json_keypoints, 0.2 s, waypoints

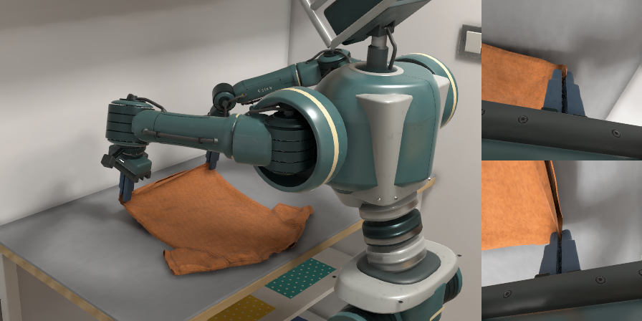R 602 -151 847, 21 0 -98, 98 0 21, 3. L 602 149 848, 20 0 -98, 98 0 20, 3. Base. Camera -598 1079 1545, 62 -70 -37, -74 -67 4
{"right": {"points": [576.8, -150.8, 964.8, 590.4, -150.5, 845.1, 612.9, -150.6, 849.8]}, "left": {"points": [577.8, 149.2, 965.4, 613.6, 149.1, 850.3, 590.9, 149.1, 845.5]}, "base": [0.0, 0.0, 0.000]}

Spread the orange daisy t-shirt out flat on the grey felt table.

{"right": {"points": [583.4, -150.4, 943.8, 598.5, -150.3, 824.4, 618.1, -150.2, 828.5]}, "left": {"points": [585.4, 148.9, 944.4, 620.8, 149.0, 829.2, 598.9, 149.0, 824.6]}}
